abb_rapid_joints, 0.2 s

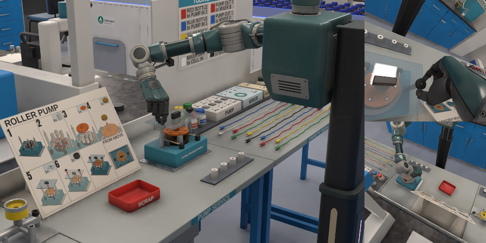R joints 80 13 -95 52 120 -95 -117, 546 -8 163, 0 -1 -100, -91 42 0, 14, tips 17 26 124, 15 64 125, 7 45 63, -10 43 56, -22 42 51. Torso joints 787. Base. Camera -526 1342 768, 55 -76 -33, -81 -59 0
MoveAbsJ [80.1,13.2,-95.3,52.4,119.7,-95.0,-117.2], vmax, fine, tool0;
g_MoveTo 13.9;
Set_thumb [17.5,26.0,124.2];
Set_index [15.0,64.5,125.0];
Set_middle [6.6,45.3,62.9];
Set_ring [-10.0,42.9,55.9];
Set_little [-21.8,41.5,50.5];
Set_torso [786.8];
Set_base [0.0,0.0,0.0];

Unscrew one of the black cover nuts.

MoveAbsJ [79.1,24.1,-93.5,66.6,121.0,-76.7,-90.3], vmax, fine, tool0;
g_MoveTo 17.8;
Set_thumb [17.5,23.0,124.2];
Set_index [15.0,68.4,125.0];
Set_middle [6.5,44.5,62.6];
Set_ring [-10.1,43.2,55.8];
Set_little [-21.1,40.7,51.2];
